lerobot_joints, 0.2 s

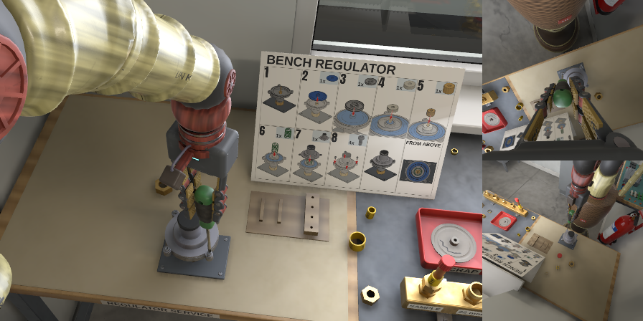R joints 15 -10 31 116 1 45 4, 400 -94 260, -4 2 -100, 34 94 1, 30. Torso joints 249. Camera -37 -179 950, 61 4 -79, 7 -100 1
{"j1.pos": 15.0, "j2.pos": -10.3, "j3.pos": 31.3, "j4.pos": 116.0, "j5.pos": 1.1, "j6.pos": 45.4, "j7.pos": 4.4, "grip.pos": 23, "t1.pos": 249.5}

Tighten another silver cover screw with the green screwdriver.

{"j1.pos": 14.0, "j2.pos": -10.2, "j3.pos": 31.4, "j4.pos": 115.9, "j5.pos": -1.0, "j6.pos": 45.4, "j7.pos": -24.1, "grip.pos": 16, "t1.pos": 249.5}
